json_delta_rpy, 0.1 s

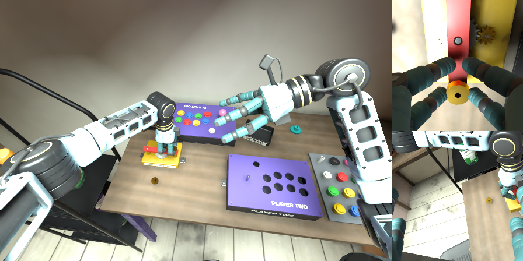R 403 -110 380, 7 89 -45, 85 -29 -44, 112, tips 19 -66 131, 19 66 131, -19 66 131, -19 -66 131. L 543 45 84, 0 0 -100, 97 -24 0, 5, tips 19 12 129, 19 -10 128, -19 -18 131, -19 18 131. Base. Head -7 50. Camera 130 -10 680, 63 -8 -77, -12 -99 0

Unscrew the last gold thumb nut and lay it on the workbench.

{"left": {"position": {"x": -4.4, "y": -0.8, "z": -0.2}, "rotation": {"roll": 0.0, "pitch": 0.0, "yaw": 11.3}, "grip": 0.17}}
